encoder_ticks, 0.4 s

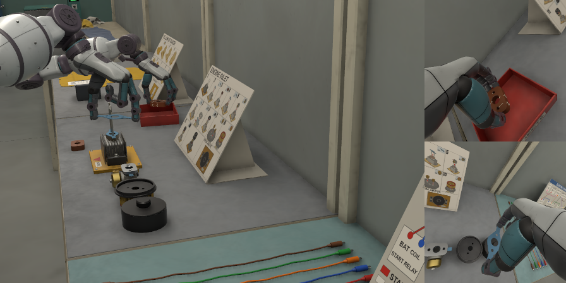R joints 166 88 -119 134 -113 92 -106, 561 -440 254, 0 0 -100, 85 -53 0, 63, tips 21 1 153, 21 113 155, 9 56 78. L joints 83 51 -41 89 70 -69 -5, 844 348 78, 0 0 -100, -87 50 0, 61, tips 21 -17 153, 34 -98 155, 9 -98 155. Torso joints 383. Base. Camera 382 -1827 628, 28 91 -31, 95 -31 -3
3941,3048,694,3570,757,3091,846,63,21,1,153,21,113,155,9,56,78,2997,2633,1581,3062,2839,1261,1986,61,21,-17,153,34,-98,155,9,-98,155,383,0,0,2048

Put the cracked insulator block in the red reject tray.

3941,3048,694,3570,757,3091,846,48,22,9,154,22,103,156,9,56,78,2967,2632,1564,3052,2830,1307,1977,46,23,-32,152,33,-90,154,9,-91,153,383,0,0,2048
